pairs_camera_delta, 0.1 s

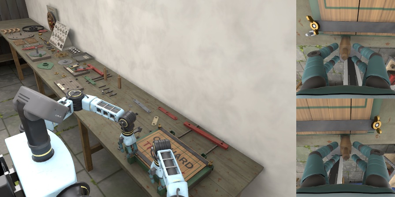R 53 391 1033, -2 85 53, 64 41 -65, 33, tips 18 -25 131, 19 25 131, -19 24 131, -19 -24 131. L -107 285 1191, -3 84 55, 65 43 -62, 33, tips 19 24 131, 19 -25 131, -19 -24 131, -19 24 131. Base. Camera 1797, 3 -85 -53

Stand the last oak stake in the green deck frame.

R: position x=+0 y=-6 z=-4 grip=-1 thumb thumb_x=+0 thumb_y=+0 thumb_z=+0 index index_x=+0 index_y=+0 index_z=+0 middle middle_x=+0 middle_y=+0 middle_z=+0 ring ring_x=+0 ring_y=+0 ring_z=+0 | L: position x=+0 y=-5 z=-3 grip=+1 thumb thumb_x=+0 thumb_y=+0 thumb_z=+0 index index_x=+0 index_y=+0 index_z=+0 middle middle_x=+0 middle_y=+0 middle_z=+0 ring ring_x=+0 ring_y=+0 ring_z=+0 | base forward=+0 left=+0 turn_left=+0.0
